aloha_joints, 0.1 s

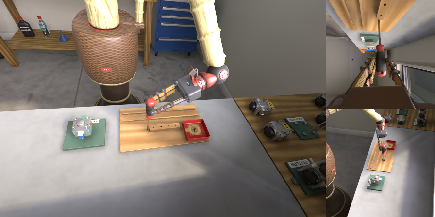R joints -44 48 24 70 -59 89 -33, 605 232 172, 32 -89 -33, 94 34 0, 33. Torso joints 263. Camera 952 172 601, -61 17 -77, 12 98 13
[-0.776, 0.845, 0.424, 1.219, -1.030, 1.550, -0.582, 0.25, 0.263]

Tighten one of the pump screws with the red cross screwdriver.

[-0.747, 0.747, 0.431, 1.279, -0.942, 1.399, -0.631, 0.21, 0.263]
